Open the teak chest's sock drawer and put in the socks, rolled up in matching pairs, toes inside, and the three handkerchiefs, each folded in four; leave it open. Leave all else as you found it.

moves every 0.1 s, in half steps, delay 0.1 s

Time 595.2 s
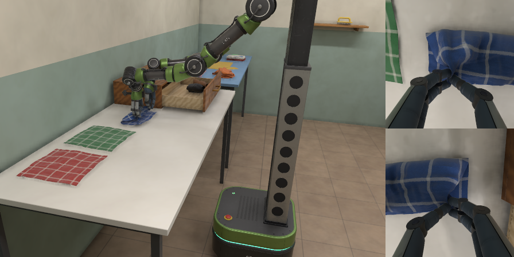C522 R441650703500600500532500595000t500493645i512506646m488504646e531574724 L430650668500600500532500595000t500507645i512495647m488496647e507574634

R511506495 L511506495
R515510494 L515508494
R517514494 L517512492
R517516494 L517514492
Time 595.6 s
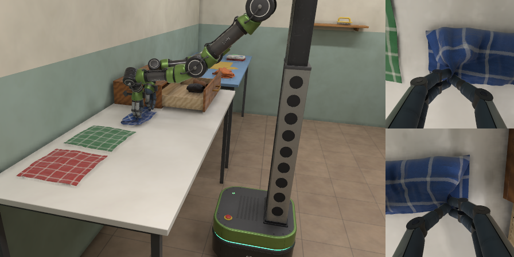C522 R442651703500600500532500595000t500493645i512506646m488504646e532575724 L431651668500600500532500595000t500507645i512495647m488496647e508575634

R515518494 L515518492
R513520495 L511520495502500501500
R509522496 L509520496
R507520496 L505518497
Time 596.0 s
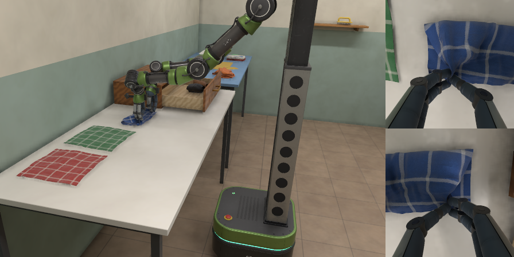C522 R444654702500600500532500595000t500493645i512506646m488504646e534577723 L433654667500600500532500595000t500507645i512495647m488496647e510577633

R506516499 L506514499500500500500
R504510499 L504510499
R504506501
hold
